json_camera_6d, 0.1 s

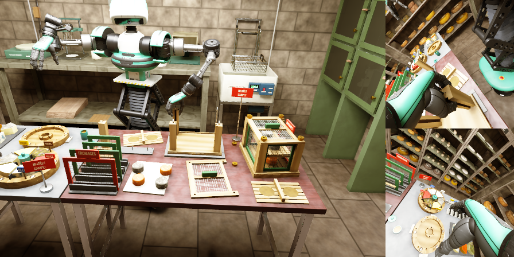R -719 -316 1299, -3 88 47, -28 44 -85, 96, tips 15 -12 123, 21 106 124, 4 106 125, -13 107 122, -28 104 102. L -96 -86 1458, -4 89 45, 100 5 -1, 27, tips 15 -26 124, 22 -68 125, 5 -68 125, -12 -64 122, -28 -66 109. Base. Camera 766, 3 -88 -47
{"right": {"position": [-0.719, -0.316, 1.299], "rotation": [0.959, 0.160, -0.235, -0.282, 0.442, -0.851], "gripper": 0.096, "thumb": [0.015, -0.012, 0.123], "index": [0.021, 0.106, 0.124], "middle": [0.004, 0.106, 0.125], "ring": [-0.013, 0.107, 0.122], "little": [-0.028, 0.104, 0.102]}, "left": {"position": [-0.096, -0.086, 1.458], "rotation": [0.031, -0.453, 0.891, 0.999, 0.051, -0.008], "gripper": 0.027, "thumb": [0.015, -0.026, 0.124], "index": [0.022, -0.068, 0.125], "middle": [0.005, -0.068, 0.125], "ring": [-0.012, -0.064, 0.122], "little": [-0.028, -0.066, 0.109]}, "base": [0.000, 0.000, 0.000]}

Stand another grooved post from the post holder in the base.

{"right": {"position": [-0.719, -0.316, 1.299], "rotation": [0.959, 0.160, -0.235, -0.282, 0.442, -0.851], "gripper": 0.096, "thumb": [0.015, -0.012, 0.123], "index": [0.021, 0.106, 0.124], "middle": [0.004, 0.106, 0.125], "ring": [-0.013, 0.107, 0.122], "little": [-0.028, 0.104, 0.102]}, "left": {"position": [-0.096, -0.087, 1.458], "rotation": [0.031, -0.452, 0.891, 0.999, 0.052, -0.008], "gripper": 0.013, "thumb": [0.015, -0.029, 0.124], "index": [0.022, -0.066, 0.125], "middle": [0.005, -0.067, 0.125], "ring": [-0.012, -0.063, 0.122], "little": [-0.028, -0.067, 0.109]}, "base": [0.000, 0.000, 0.000]}
